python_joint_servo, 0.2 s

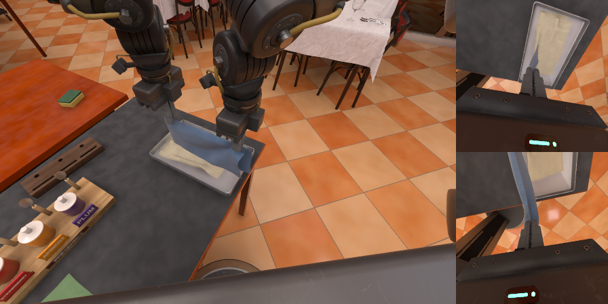R joints 125 11 -104 121 -66 26 146, 403 -66 242, 0 0 -100, 83 -56 0, 2. L joints 122 11 -113 98 -69 29 -128, 514 96 242, 0 0 -100, 83 -56 0, 2. Torso joints 658. Base. Head -7 53. Camera 124 -9 586, 60 -7 -80, -12 -99 0
right.servo_j([2.175, 0.188, -1.807, 2.109, -1.156, 0.447, 2.542])
right.gripper.move(0.002)
left.servo_j([2.136, 0.196, -1.972, 1.717, -1.209, 0.509, -2.239])
left.gripper.move(0.002)
torso.move(0.658)
base.move(0.000, 0.000, 0.000)
head.move(-0.121, 0.919)

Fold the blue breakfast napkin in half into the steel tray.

right.servo_j([2.171, 0.182, -1.822, 2.087, -1.165, 0.441, 2.517])
right.gripper.move(0.003)
left.servo_j([2.127, 0.193, -1.979, 1.692, -1.201, 0.502, -2.256])
left.gripper.move(0.003)
